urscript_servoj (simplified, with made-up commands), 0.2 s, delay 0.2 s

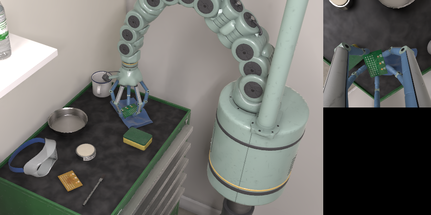R joints 4 17 -2 24 5 11 95, 494 -17 82, 0 1 -100, -17 -99 -1, 70, tips 0 -44 191, 32 -10 190, 19 26 190, -28 38 191, -35 -11 191. Torso joints 378. Camera -122 1249 1212, 28 -73 -62, -92 -40 6
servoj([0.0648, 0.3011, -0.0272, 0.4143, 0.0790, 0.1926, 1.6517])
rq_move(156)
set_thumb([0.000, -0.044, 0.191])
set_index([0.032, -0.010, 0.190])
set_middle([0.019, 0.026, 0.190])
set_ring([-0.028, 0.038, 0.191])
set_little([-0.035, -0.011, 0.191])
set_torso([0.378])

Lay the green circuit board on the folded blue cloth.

servoj([0.1670, 0.3375, -0.0312, 0.4080, 0.0671, 0.1670, 1.6797])
rq_move(178)
set_thumb([-0.001, -0.031, 0.188])
set_index([0.025, -0.010, 0.189])
set_middle([0.011, 0.023, 0.188])
set_ring([-0.021, 0.020, 0.188])
set_little([-0.020, -0.005, 0.187])
